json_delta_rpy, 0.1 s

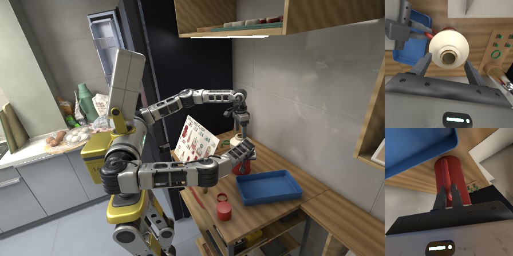R 578 89 962, 12 60 -79, -98 20 0, 14. L 596 176 1085, 0 0 -100, -10 100 0, 80. Base. Camera 303 -751 1630, 3 89 -46, 99 -9 -12

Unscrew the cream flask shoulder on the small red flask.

{"right": {"grip": 0.01}, "left": {"position": {"x": 0.4, "y": 0.5, "z": -7.2}}}
